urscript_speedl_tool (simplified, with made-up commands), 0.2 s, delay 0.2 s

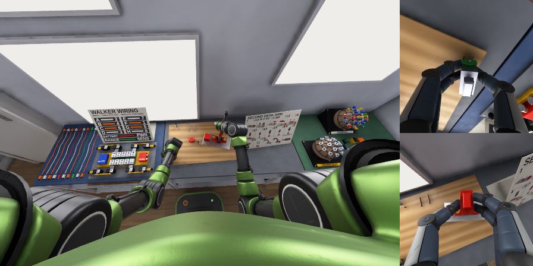R 154 738 485, 18 76 62, 98 -6 -21, 15, tips 0 -15 144, 12 17 146, -12 16 147. L -224 991 327, 0 100 0, -93 0 -38, 11, tips 0 16 145, 12 -12 147, -12 -12 147. Base. Camera 1753, 0 87 49, 100 0 0

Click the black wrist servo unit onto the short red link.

right: speedl(in_tool([-0.001, 0.001, -0.002, 0.00, 0.00, 0.00]), a=5)
right: rq_move(255)
right: set_thumb([0.000, 0.000, 0.000])
right: set_index([0.000, 0.000, 0.000])
right: set_middle([0.000, 0.000, 0.000])
left: speedl(in_tool([0.000, 0.000, 0.000, 0.00, 0.00, 0.00]), a=5)
left: rq_move(255)
left: set_thumb([0.000, 0.001, 0.012])
left: set_index([0.000, 0.000, 0.000])
left: set_middle([0.000, 0.000, 0.000])
set_base([0.000, 0.000, 0.00])
